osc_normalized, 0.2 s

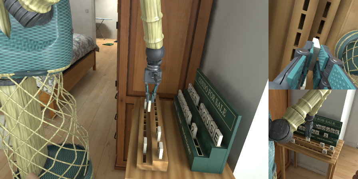R 610 -285 177, -1 0 -100, -98 18 1, 12. Base. Camera 406 -1099 581, 13 91 -40, 99 -12 6

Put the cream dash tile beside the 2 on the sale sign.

[0.106, -0.231, 0.058, 0.014, -0.019, 0.000, 0.86, 0.000, 0.000, 0.000]
